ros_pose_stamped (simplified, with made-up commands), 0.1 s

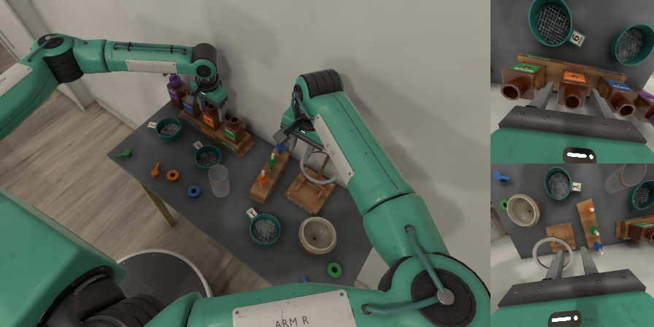R 583 -321 1016, 1 0 -100, 14 99 0, 34. L 668 14 885, 0 0 -100, 12 99 0, 74. Base. Camera 175 -392 1617, 44 25 -86, 49 -87 0
right_pose: {position: {x: 0.5830, y: -0.3206, z: 1.0156}, orientation: {x: 0.068, y: 0.998, z: 0.000, w: 0.004}}
right_gripper: {position: 0.0341}
left_pose: {position: {x: 0.6681, y: 0.0138, z: 0.8854}, orientation: {x: -0.061, y: -0.998, z: 0.000, w: 0.002}}
left_gripper: {position: 0.0741}
base: {forward: 0.0000, left: 0.0000, turn_left: 0.000}

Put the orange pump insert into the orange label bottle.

right_pose: {position: {x: 0.5546, y: -0.2868, z: 1.0035}, orientation: {x: 0.068, y: 0.998, z: -0.001, w: 0.003}}
left_pose: {position: {x: 0.6672, y: 0.0135, z: 0.9185}, orientation: {x: -0.061, y: -0.998, z: -0.001, w: 0.002}}
